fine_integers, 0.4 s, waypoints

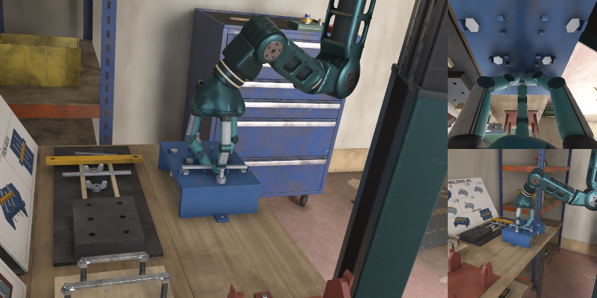R 288 226 78, -8 17 -98, -99 5 9, 12, tips 0 -14 151, 11 6 151, -14 8 152. Base. Camera 213 987 442, 7 -91 -40, -98 -14 13
28794,22573,7827,-21077,22311,2840,1165,0,-1412,15138,1092,630,15091,-1356,783,15215,0,0,0

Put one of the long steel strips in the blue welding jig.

28761,22570,7721,-21074,22321,2837,863,0,-1478,15117,1027,551,15064,-1056,583,15016,0,-1,7
